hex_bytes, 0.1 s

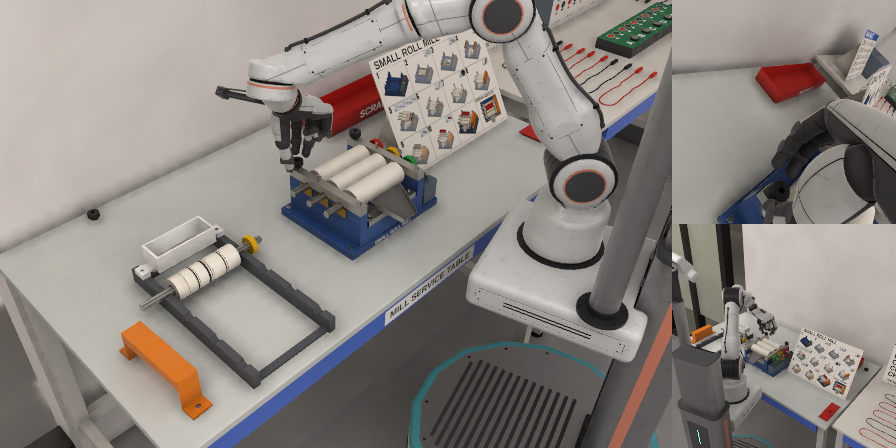R -91 813 1249, 0 100 3, 34 -3 94, 40, tips 21 36 176, 34 97 178, 9 97 178, -14 57 94, -30 56 84. Base. Camera 1762, 0 63 78, 100 0 0

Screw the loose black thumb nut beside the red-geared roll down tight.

81687C8127EF7F7800B53800800800800800800800800800800800800800800800800800800
